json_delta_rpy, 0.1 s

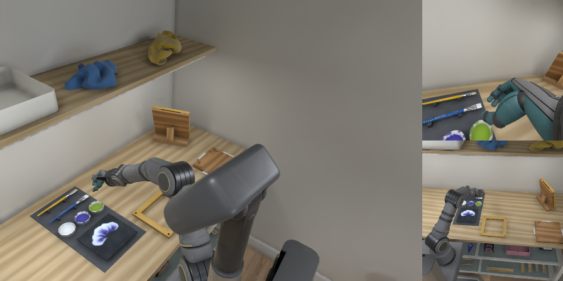R 643 -124 139, 41 40 -82, 71 -71 0, 20, tips 13 24 104, 18 56 105, 4 56 105. Base. Camera -147 433 1049, 38 -72 -58, -84 -53 10

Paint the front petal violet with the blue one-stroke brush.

{"arm": {"position": {"x": 5.0, "y": 10.0, "z": -6.7}, "rotation": {"roll": -4.3, "pitch": -1.9, "yaw": 3.8}, "grip": 0.27}}
